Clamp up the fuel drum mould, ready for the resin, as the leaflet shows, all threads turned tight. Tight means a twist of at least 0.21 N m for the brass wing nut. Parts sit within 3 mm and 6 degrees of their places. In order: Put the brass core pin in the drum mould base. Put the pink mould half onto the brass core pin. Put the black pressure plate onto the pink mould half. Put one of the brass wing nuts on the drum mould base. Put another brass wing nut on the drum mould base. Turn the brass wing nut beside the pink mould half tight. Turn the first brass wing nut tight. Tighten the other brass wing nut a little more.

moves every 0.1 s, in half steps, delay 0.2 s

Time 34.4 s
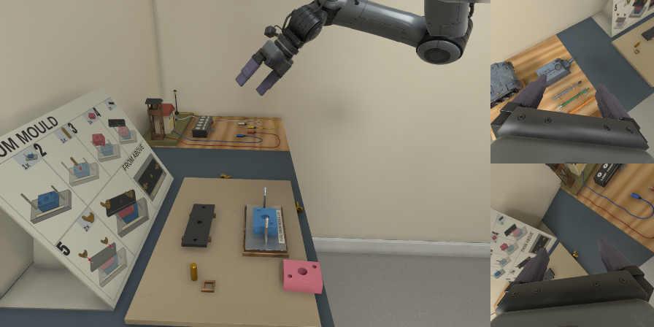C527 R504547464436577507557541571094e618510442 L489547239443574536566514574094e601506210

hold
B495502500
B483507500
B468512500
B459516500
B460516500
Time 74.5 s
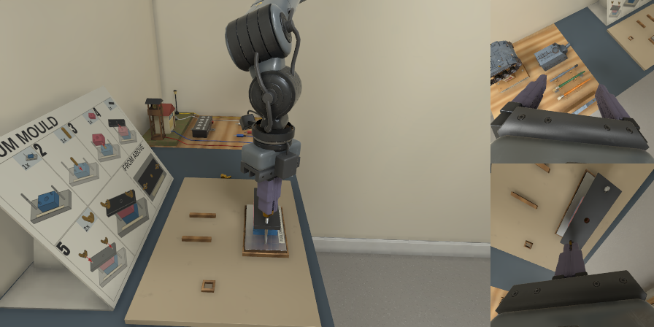C527 R513581365500600500578500562003e525482430 L509547231443574536566514574094e621506202

R500502500
hold
R501504499
hold
R501506499
hold
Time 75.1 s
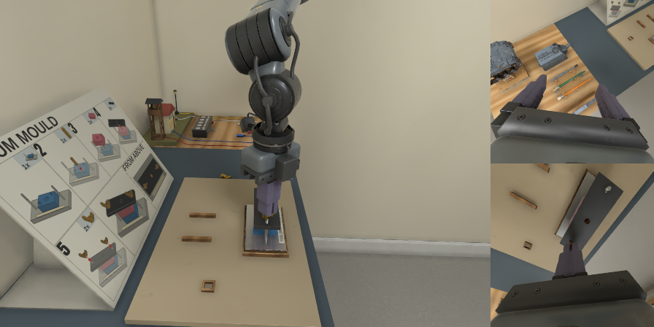C527 R513582365500600500578500562003e525482430 L509547231443574537566514574094e621506202

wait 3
R500500500
R501494499
R504488496
R505488493
R508492490
R511494488
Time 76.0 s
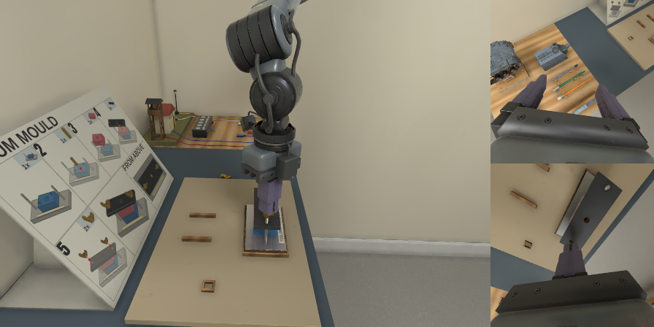C527 R514580364500600500578500562003e525481430 L509547231443574537566514574094e621506202

R509496489
R506498492
hold
hold
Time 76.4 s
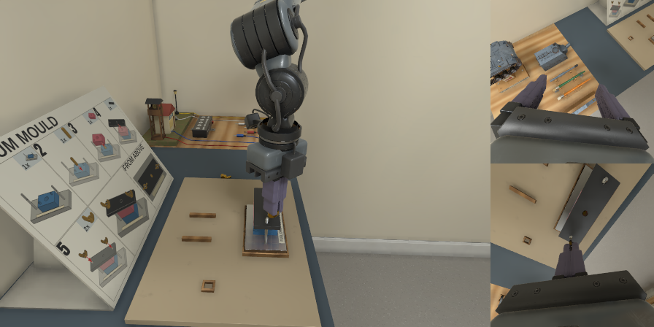C527 R516579362500600500578500562003e524482428 L509547231443574536566514574094e621506202

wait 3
R499500501
R496502504
R494502508
R492502510
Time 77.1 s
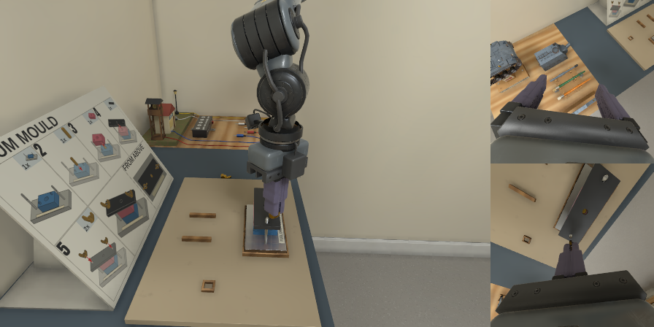C527 R515579362500600500578500562003e524482428 L509547231443574536566514574094e621506202

R492502510
R493502507
R494502508
R495504507
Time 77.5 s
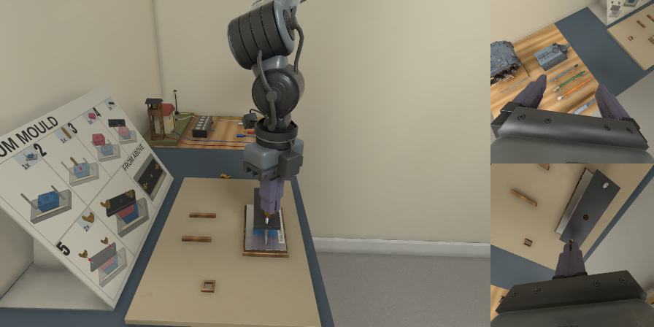C527 R514580364500600500578500562003e525481430 L509547231443574537566514574094e621506202

R497508503
R499510501
R500508500
hold
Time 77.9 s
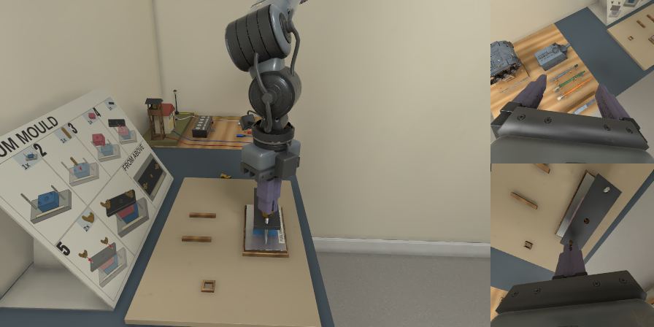C527 R513581365500600500578500562003e525482430 L509547231443574536566514574094e621506202

R501502499
R500502500
R500504500
hold
R500506500
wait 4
R500500500
R501494499
R504488496
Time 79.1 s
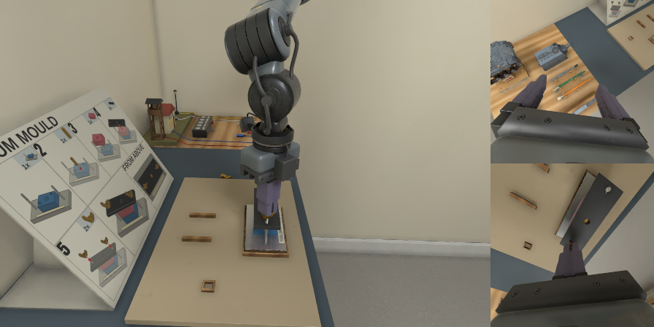C527 R513582365500600500578500562003e525482430 L509547231443574536566514574094e621506202

R505488493
R508492490
R511494488
R509496489
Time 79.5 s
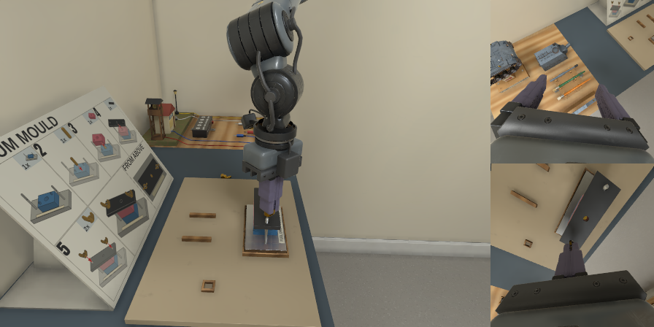C527 R514580363500600500578500562003e525482430 L509547231443574537566514574094e621506202

R506498492
hold
hold
hold
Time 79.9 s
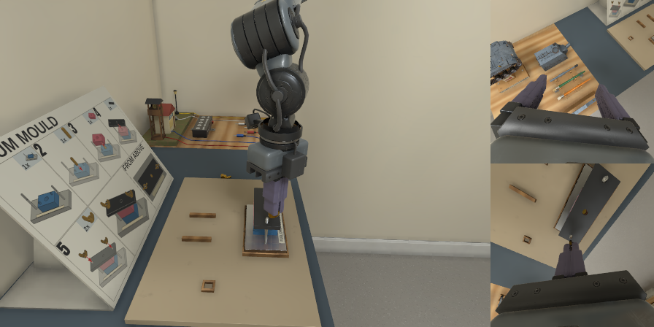C527 R516579362500600500578500562003e524482428 L509547231443574536566514574094e621506202

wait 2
R499502501
R496502504
R494502508
R492502510
R492502510
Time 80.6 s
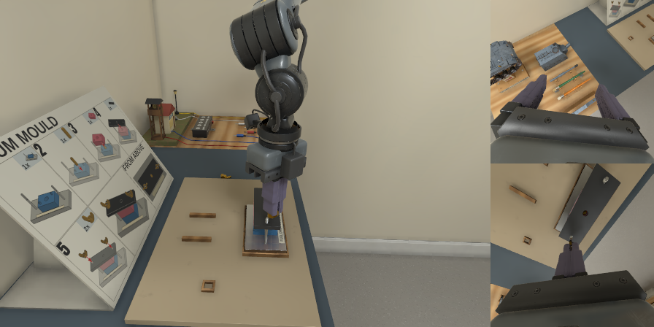C527 R515579363500600500578500562003e525482429 L509547231443574536566514574094e621506202

R494504508
R496506504
R499508501
R500508500
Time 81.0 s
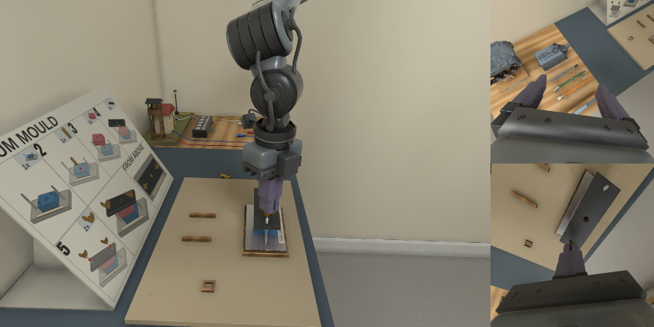C527 R514580364500600500578500562003e525482430 L509547231443574537566514574094e621506202

R500506500
R500504500
R500504500
hold
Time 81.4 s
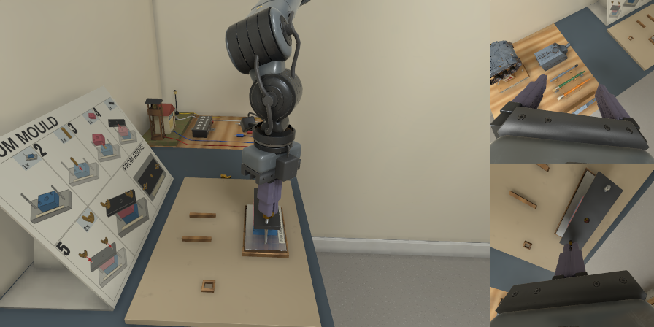C527 R513582364500600500578500562003e526483430 L509547231443574536566514574094e621506202

R500504500
hold
R500506500
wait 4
R500500500
R501494499
R504488496
R505488493
R508492490
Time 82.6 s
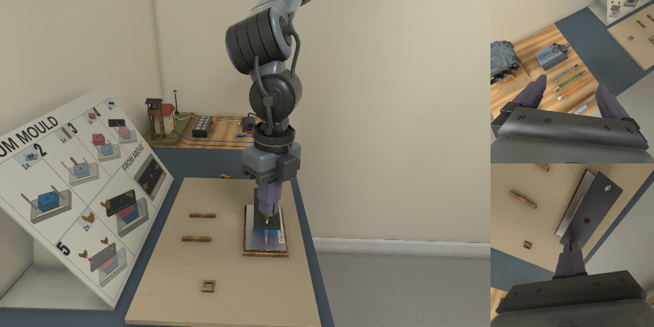C527 R514581364500600500578500562003e525482430 L509547231443574536566514574094e621506202

R511494488
R509496489e492494491
R506498492
hold
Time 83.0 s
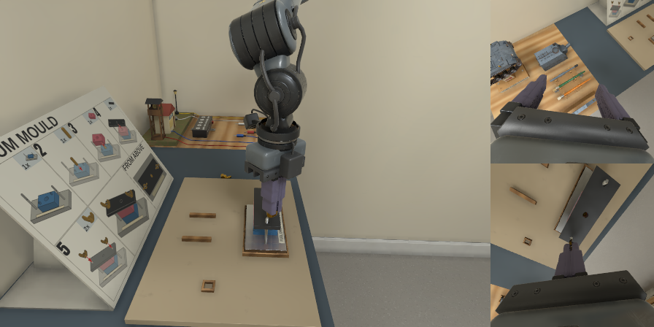C527 R516579362500600500578500562003e524482428 L509547231443574536566514574094e621506202

hold
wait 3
R499502501
R495502507
R494502508
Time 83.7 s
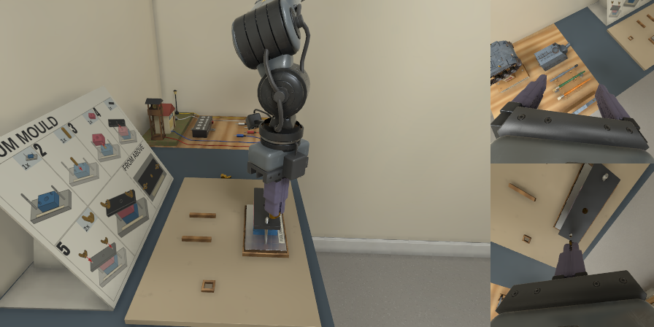C527 R516579361500600500578500562003e524482428 L509547231443574536566514574094e621506202

R492502510
R494502508
R494502508
R491502508
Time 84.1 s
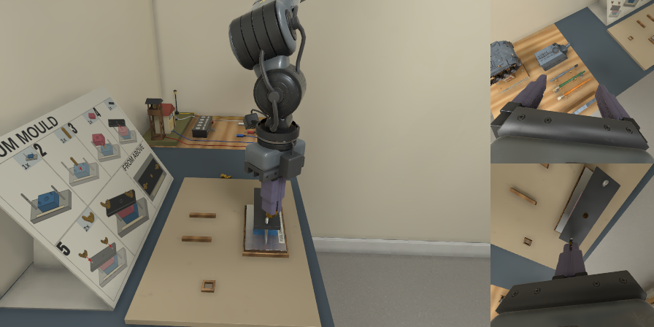C527 R514580363500600500578500562003e525481429 L509547231443574536566514574094e621506202

R491502508
R496504504
R500510503
R501510501
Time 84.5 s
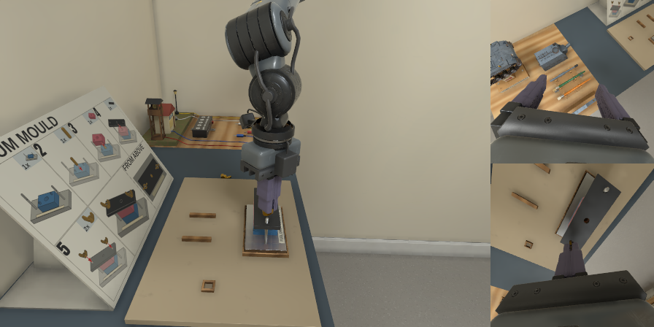C527 R513580365500600500578500562003e525481430 L509547231443574537566514574094e621506202

R500506500
hold
R500502500
R500504500
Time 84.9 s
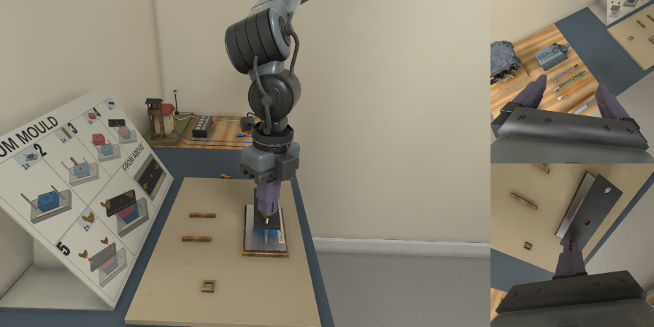C527 R513582365500600500578500562003e525482430 L509547231443574537566514574094e621506202

hold
R500506500
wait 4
R500500500
R501494499
R504490496
R505488493
R508490490
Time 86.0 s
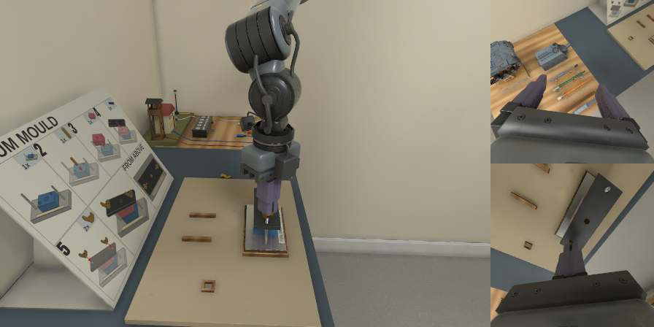C527 R513581364500600500578500562003e525482430 L509547231443574537566514574094e621506202

R509494489
R509496489
R506498492
R503500495
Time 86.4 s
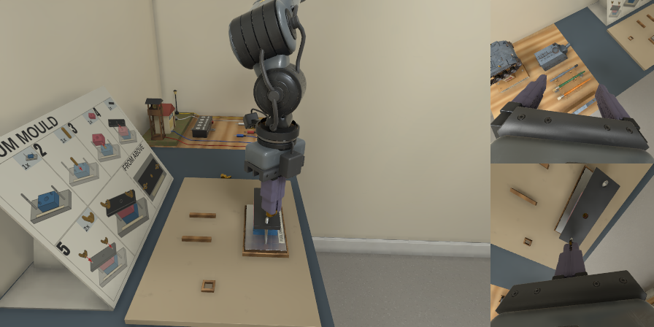C527 R515579362500600500578500562003e524482429 L509547231443574536566514574094e621506202

hold
hold
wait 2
R497500503
R495502507
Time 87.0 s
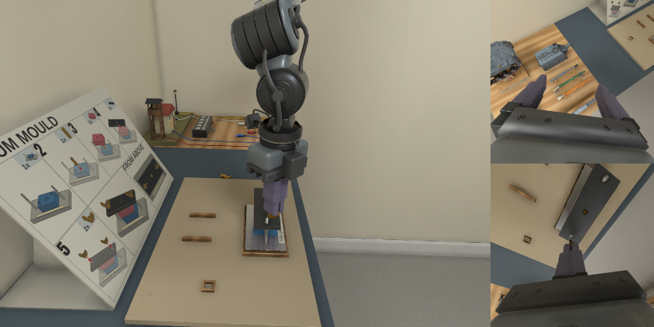C527 R516579362500600500578500562003e524482428 L509547231443574536566514574094e621506202

R494504508
R494504508
R494504508
R494506505
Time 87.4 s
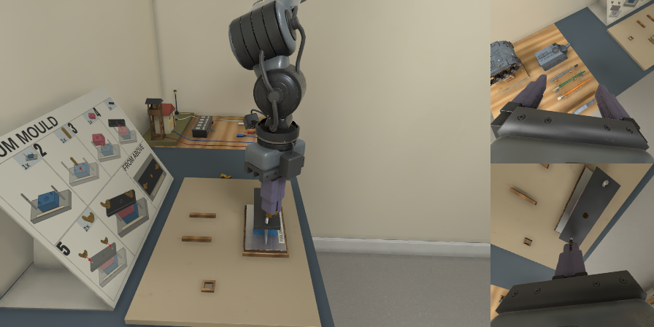C527 R514580363500600500578500562003e525482429 L509547231443574536566514574094e621506202

R497508503
R500508500
R500506500
R500504500
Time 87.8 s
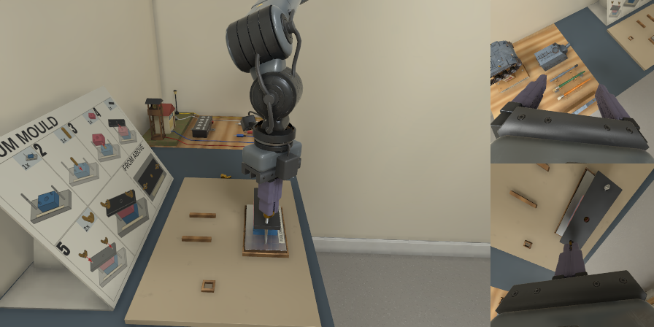C527 R514581364500600500578500562003e525482430 L509547231443574536566514574094e621506202

hold
R501502499
R500504500
hold
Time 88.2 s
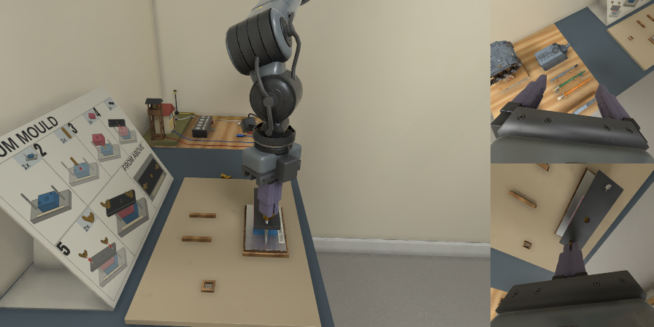C527 R514582364500600500578500562003e525483430 L509547231443574537566514574094e621506202

R500502500
hold
hold
hold
hold
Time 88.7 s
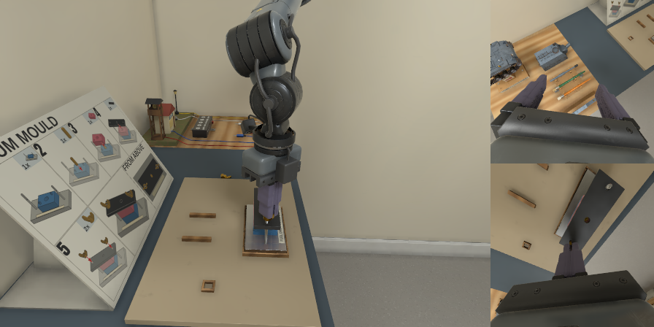C527 R514583364500600500578500562003e525483430 L509547231443574536566514574094e621506202

R500502500
R500504500500500500523
R500504500
hold
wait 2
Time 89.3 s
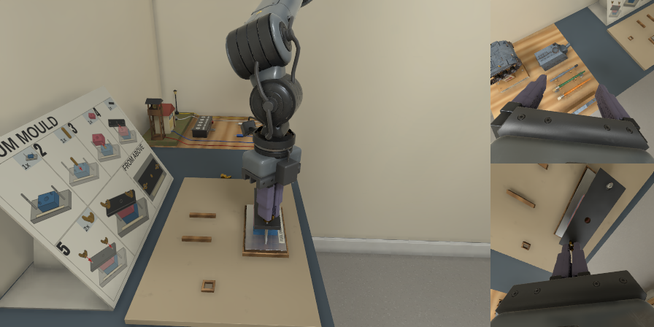C527 R514583364500600500578500562023e525483429 L509547231443574536566514574094e621506202

hold
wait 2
R500492503
R498486507500502500503
R493484519500508500500
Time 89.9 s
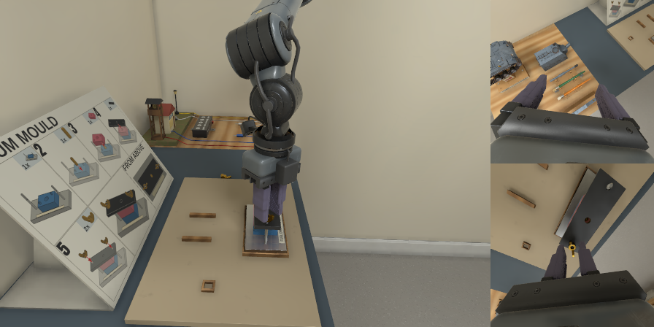C527 R514583364500600500578500562026e525483430 L509547231443574536566514574094e621506202

R490486536500516500505
R481492560500528500500
R475500579500536500500
R469508598500542500500e542482556
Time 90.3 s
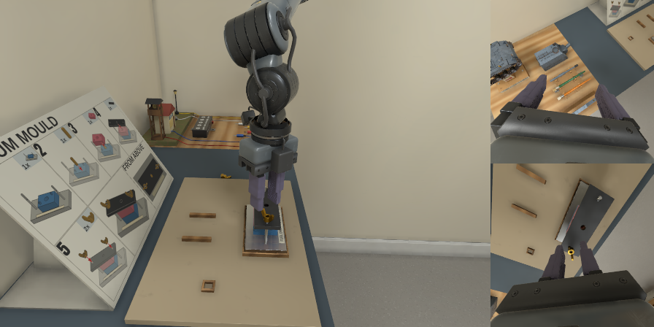C527 R511580372500600500585500552031e529480436 L509547231443574537566514574094e621506202

R466514606500548500504
R466518609500550500500
R467520607500550500500
R466520609500550500500
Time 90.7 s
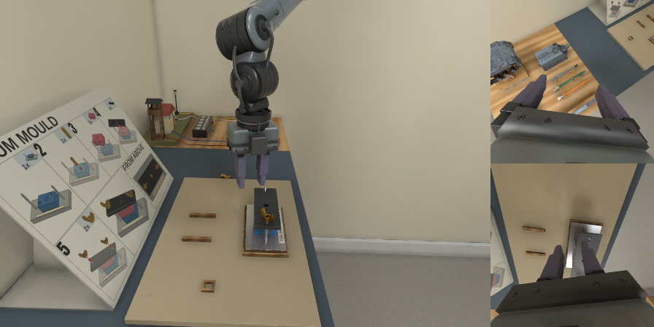C527 R504583395500600500598500519035e539477448 L509547231443574537566514574094e621506202

R466522609500548500505
R463526609500548500500
R466530606500548500500e514502509
R469532598500546500500e504502502
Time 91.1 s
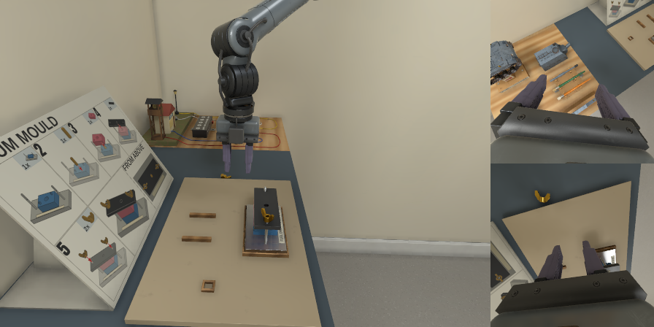C527 R496588419501600500598499482040e546478454 L509547231443574537566514574094e621506202

R471534588501540501500
R478532568501530501500
R485528546500520500500
R492518524500512500500
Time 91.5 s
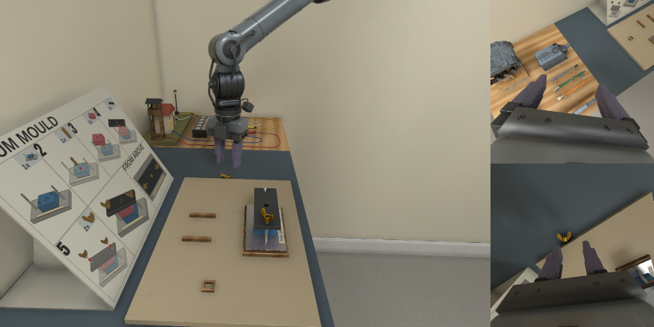C527 R490595438501600500588499453040e546480453 L509547231443574536566514574094e621506202

R498510510
R500506503
hold
hold
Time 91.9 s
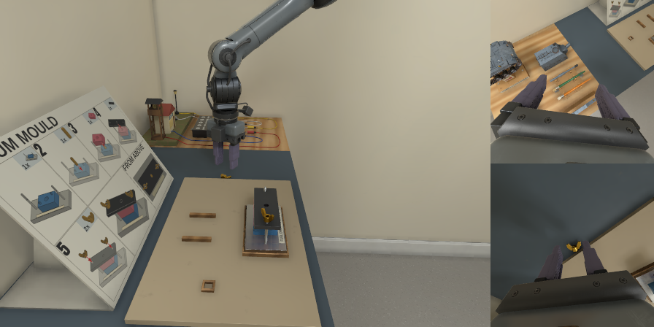C527 R489598441501600500585499448040e545482452 L509547231443574536566514574094e621506202

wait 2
R503506500500498500500
R504516502500494500500
R507524502500492500500
R506526500
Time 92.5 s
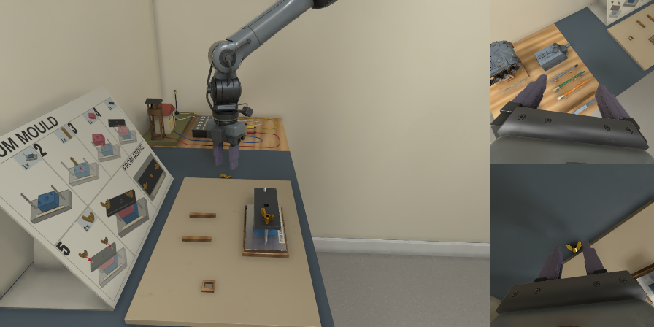C527 R489599442501600500586499449040e545483451 L509547231443574537566514574094e621506202

R504522502501498501500
R500514500
hold
hold
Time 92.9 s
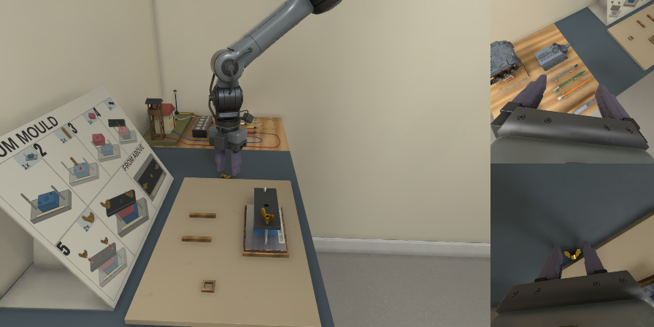C527 R490604442500600500588500452040e545485450 L509547231443574536566514574094e621506202

R500500500500500500460
hold
hold
hold
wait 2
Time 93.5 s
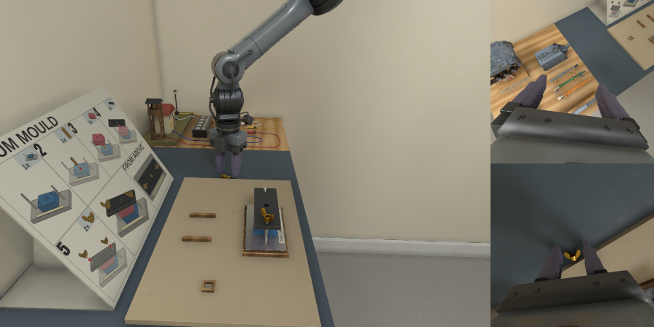C527 R490604442500600500588500452032e545485450 L509547231443574536566514574094e621506202

hold
hold
hold
hold
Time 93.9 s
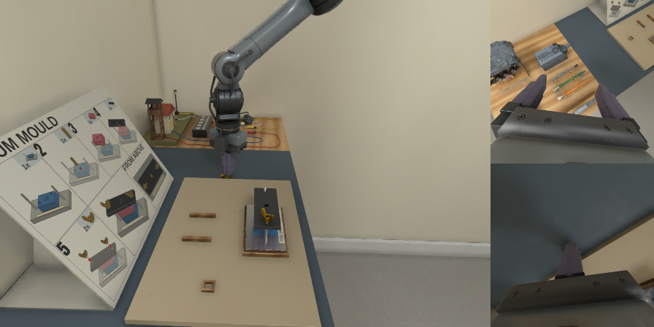C527 R490604442500600500588500452000e545485450 L509547231443574536566514574094e621506202

R500500500500500500539
hold
hold
hold
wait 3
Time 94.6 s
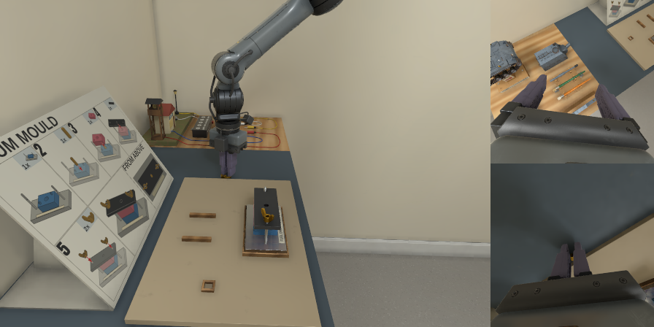C527 R490604442500600500588500452026e545485450 L509547231443574536566514574094e621506202

hold
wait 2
R500490500
R500480500
R499470501
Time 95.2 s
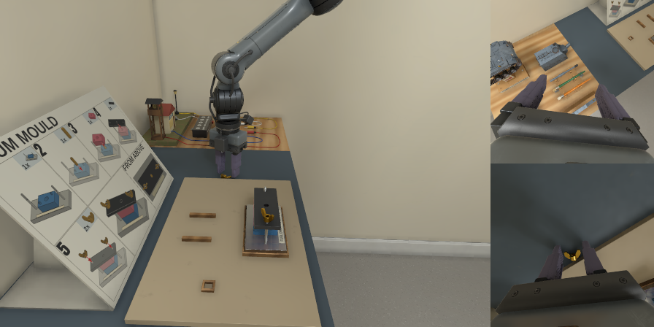C527 R490604442500600500588500452039e545485450 L509547231443574536566514574094e621506202

R500464500
R500464500
R500472500
hold
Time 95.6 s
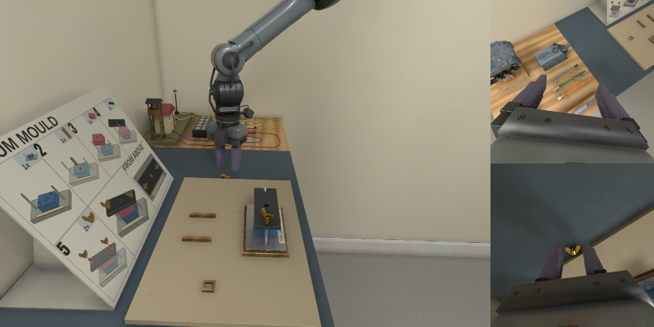C527 R490597442500600500588500452039e547481453 L509547231443574537566514574094e621506202

hold
hold
hold
hold
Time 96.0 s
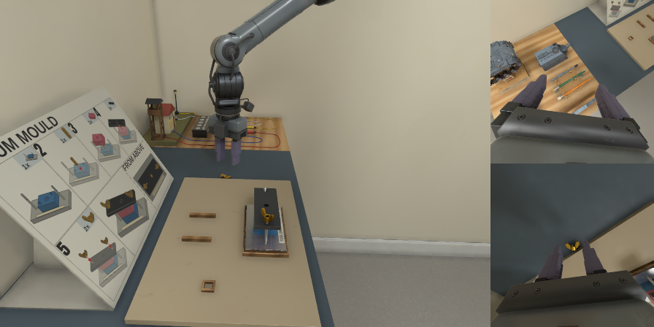C527 R490595442500600500588500452039e547480454 L509547231443574536566514574094e621506202

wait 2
R500508500
R500516500
R500524500
R500530500500498500500
R501532501
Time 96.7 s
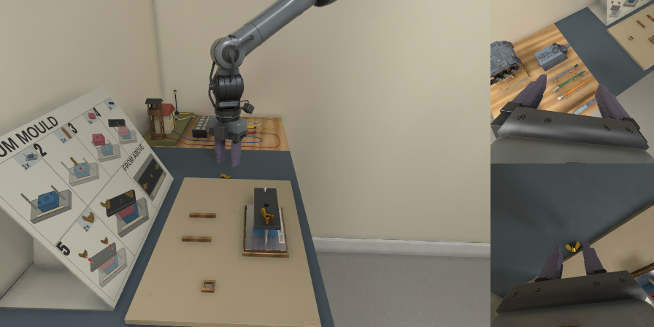C527 R490597442500600500588500452039e547482453 L509547231443574536566514574094e621506202

R500528500
R500518500
R500510500
R500504500
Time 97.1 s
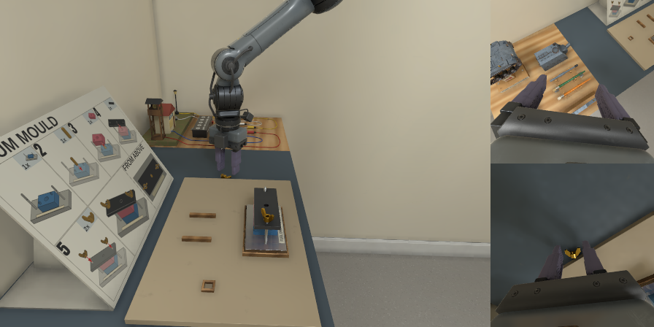C527 R490603442500600500588500453039e545485450 L509547231443574536566514574094e621506202

hold
R500500500500500500461
hold
hold
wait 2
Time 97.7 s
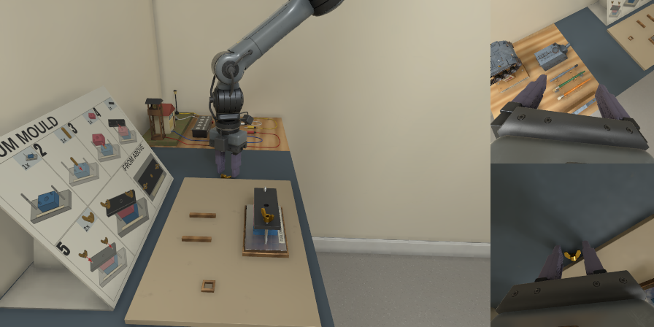C527 R490604442500600500588500453039e545485450 L509547231443574536566514574094e621506202

hold
hold
hold
hold
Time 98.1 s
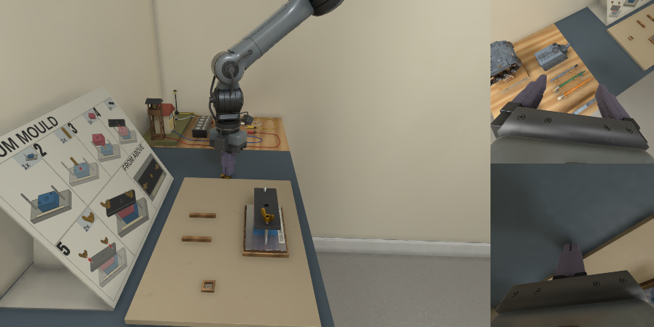C527 R490604442500600500588500453000e545485450 L509547231443574536566514574094e621506202

hold
R500500500500500500539
hold
hold
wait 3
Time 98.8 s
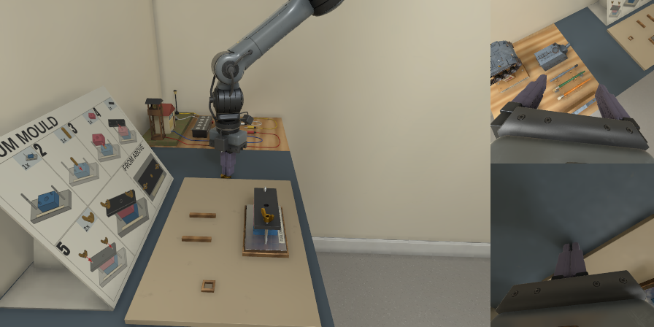C527 R490604442500600500588500453019e545485450 L509547231443574536566514574094e621506202

hold
hold
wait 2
R500490500
R500480500
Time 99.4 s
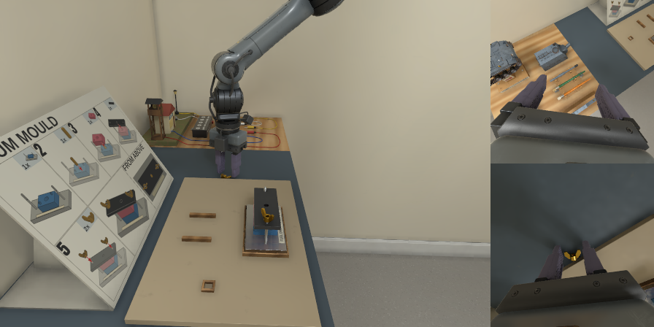C527 R490604442500600500588500453039e545485450 L509547231443574536566514574094e621506202

R499470501
R500464500
R500466500
R500472500e504480510
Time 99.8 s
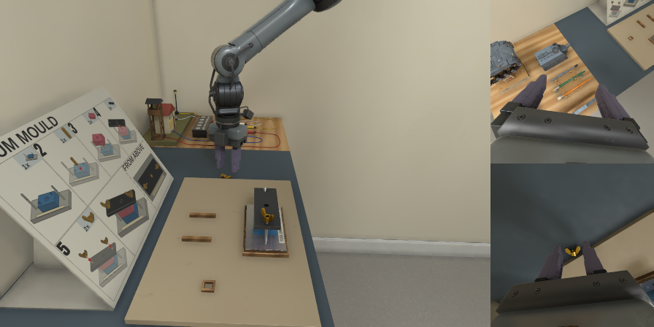C527 R490598442500600500588500453039e547482453 L509547231443574537566514574094e621506202

Re498486504
hold
hold
hold
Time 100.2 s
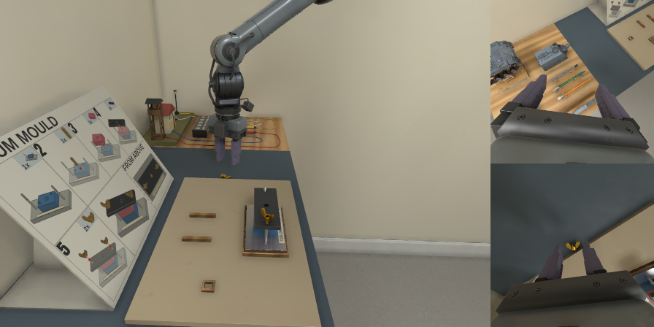C527 R490595442500600500588500453039e547479454 L509547231443574537566514574094e621506202

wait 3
R500508500
R500516500
R500524500
R500530500500502500500
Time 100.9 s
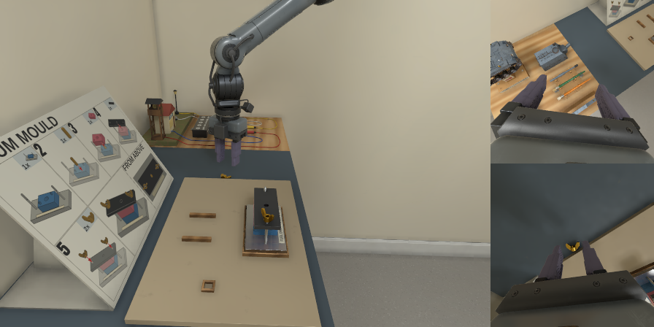C527 R490596442500600500588500453039e547480453 L509547231443574536566514574094e621506202

R500532500
R500528500
R500518500
R500510500
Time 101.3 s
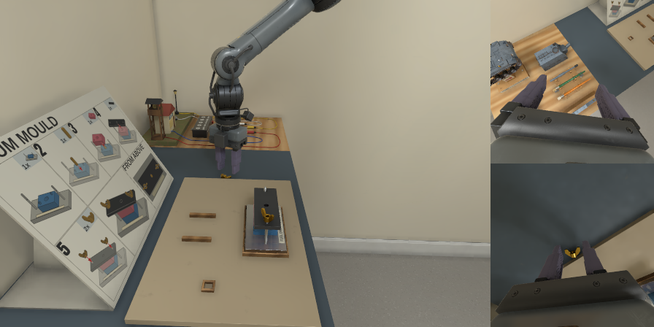C527 R490603442500600500588500452039e545484450 L509547231443574536566514574094e621506202

R500504500
hold
R500500500500500500461
R500500500
hold
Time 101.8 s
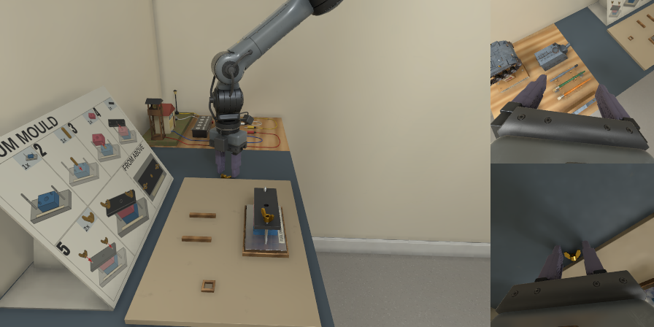C527 R490604442500600500588500452039e545485450 L509547231443574536566514574094e621506202

hold
hold
hold
hold
hold
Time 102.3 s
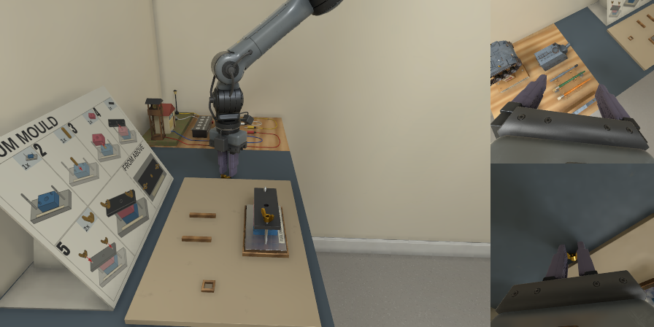C527 R490604442500600500588500452008e545485450 L509547231443574536566514574094e621506202

hold
hold
R500500500500500500539
hold
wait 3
